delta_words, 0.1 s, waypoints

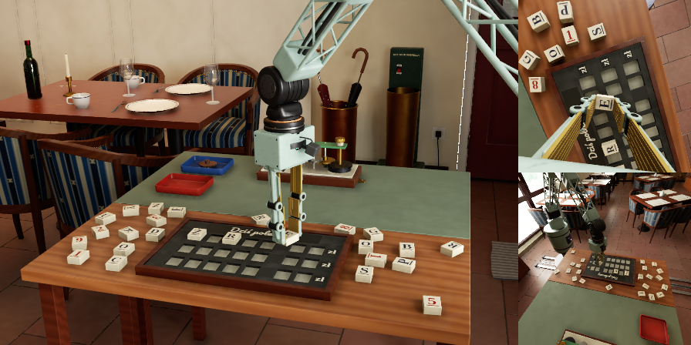R 51 611 1353, 2 100 -2, -69 0 -72, 43. Base. Camera 690, -1 33 94, 100 2 0

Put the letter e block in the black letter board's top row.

R left 84 down 9 away 58 tipaway 1 ccw 25 tipleft 2 close 9 B500500500
